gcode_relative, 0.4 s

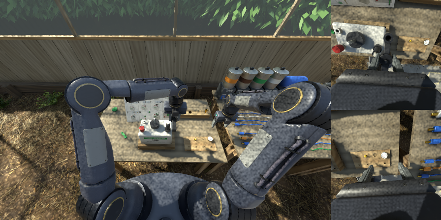R 444 -349 196, 0 0 -100, 0 -100 0, 72. L 432 -52 283, 0 0 -100, -3 -100 0, 34. Base. Head 0 49. Camera 51 -1 798, 66 0 -75, 0 -100 0

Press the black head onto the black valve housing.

T2 G91 G1 X-3.8 Y14.7 Z-3.4 A0.0 B0.0 C0.0 S1.1
